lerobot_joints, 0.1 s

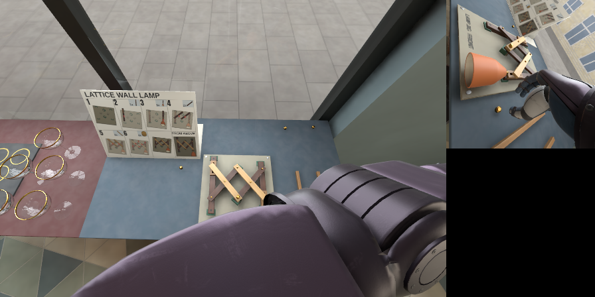R joints -43 75 -56 120 -66 -49 111, 93 -277 83, 3 -9 -100, 95 30 0, 28, tips 12 19 105, 20 60 105, 6 59 105, -9 34 55, -18 33 50. Torso joints 849. Base. Head -22 63. Camera 108 -28 750, 42 -17 -89, -38 -92 0
{"j1.pos": -42.7, "j2.pos": 75.3, "j3.pos": -55.8, "j4.pos": 120.2, "j5.pos": -66.3, "j6.pos": -49.5, "j7.pos": 110.7, "grip.pos": 35, "thumb_x.pos": 12.5, "thumb_y.pos": 19.0, "thumb_z.pos": 104.5, "index_x.pos": 20.1, "index_y.pos": 59.7, "index_z.pos": 105.0, "middle_x.pos": 5.5, "middle_y.pos": 59.5, "middle_z.pos": 104.9, "ring_x.pos": -8.6, "ring_y.pos": 33.9, "ring_z.pos": 55.4, "little_x.pos": -18.0, "little_y.pos": 32.5, "little_z.pos": 50.2, "t1.pos": 848.8, "forward.pos": 0.0, "left.pos": 0.0, "turn_left.pos": 0.0, "pan.pos": -22.3, "tilt.pos": 62.9}

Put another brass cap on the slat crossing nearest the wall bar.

{"j1.pos": -41.1, "j2.pos": 72.9, "j3.pos": -55.4, "j4.pos": 111.9, "j5.pos": -73.7, "j6.pos": -41.7, "j7.pos": 121.7, "grip.pos": 35, "thumb_x.pos": 12.5, "thumb_y.pos": 18.5, "thumb_z.pos": 104.7, "index_x.pos": 20.1, "index_y.pos": 59.7, "index_z.pos": 105.0, "middle_x.pos": 5.5, "middle_y.pos": 60.2, "middle_z.pos": 105.1, "ring_x.pos": -8.5, "ring_y.pos": 34.0, "ring_z.pos": 54.8, "little_x.pos": -17.3, "little_y.pos": 32.5, "little_z.pos": 49.5, "t1.pos": 848.8, "forward.pos": 0.0, "left.pos": 0.0, "turn_left.pos": 0.0, "pan.pos": -22.3, "tilt.pos": 62.9}
